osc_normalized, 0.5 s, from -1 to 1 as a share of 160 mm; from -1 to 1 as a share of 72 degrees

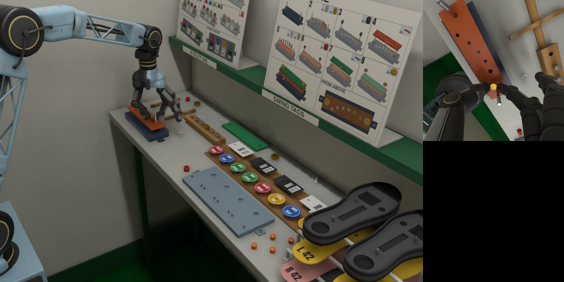R 696 238 84, 0 -1 -100, 84 -55 0, 12, tips 0 -19 176, 30 94 176, 0 16 178, -30 94 176. Base. Camera 68 -1015 783, 50 70 -51, 81 -58 -1

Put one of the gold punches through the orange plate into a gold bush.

[0.003, 0.002, -0.044, 0.000, 0.000, 0.000, 1.00, 0.000, 0.000, 0.000, 0.000, 0.000, 0.000, 0.000, 0.000, 0.000, 0.000, 0.000, 0.000, 0.000, 0.000, 0.000]
